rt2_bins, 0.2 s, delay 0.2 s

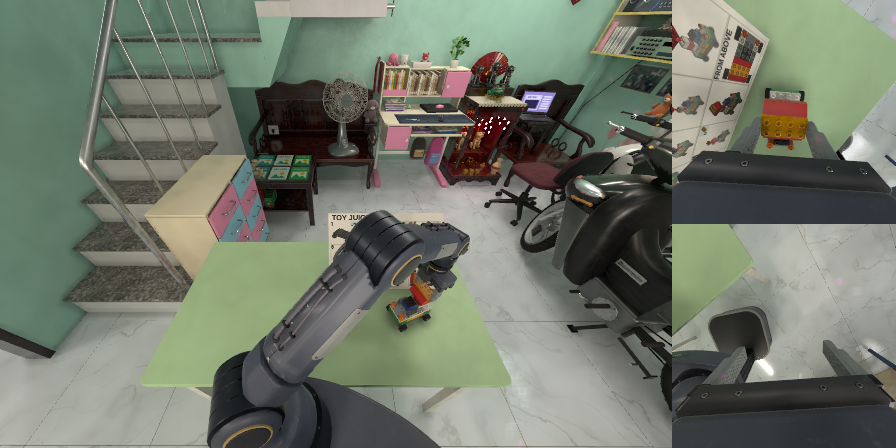R 220 -441 1014, 0 1 -100, -10 -99 -1, 110. L 517 -73 873, 1 0 -100, -70 -72 0, 63. Base. Camera 46 32 1506, 67 30 -67, 40 -91 0

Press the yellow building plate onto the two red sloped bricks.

0 129 128 128 128 128 128 0 128 128 133 128 128 128 135 128 128 128
